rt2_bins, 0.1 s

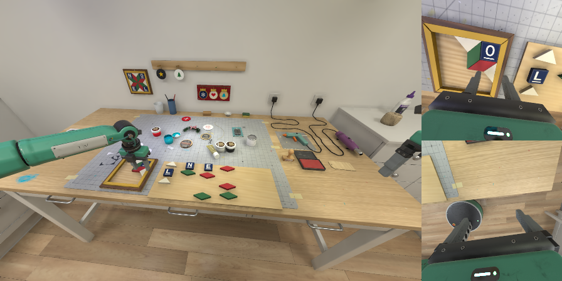R 408 -525 263, 0 0 -100, 0 -100 0, 110. L 584 348 51, 0 0 -100, -8 -100 0, 49. Base. Camera 141 3 563, 79 3 -61, 3 -100 0

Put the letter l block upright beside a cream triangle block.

0 128 128 128 128 128 128 0 128 114 133 128 128 131 141 128 128 128
